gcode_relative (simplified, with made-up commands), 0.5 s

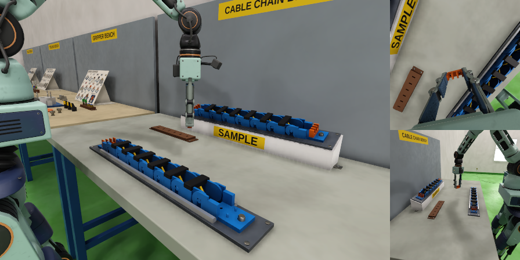R 469 -169 134, 0 0 -100, -68 -73 0, 43. Base. Camera -13 -666 282, 69 67 -26, 70 -71 2

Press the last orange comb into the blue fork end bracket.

G91 G1 X-63.0 Y-110.9 Z-14.5 A-0.1 B0.1 C-17.6 S33.6
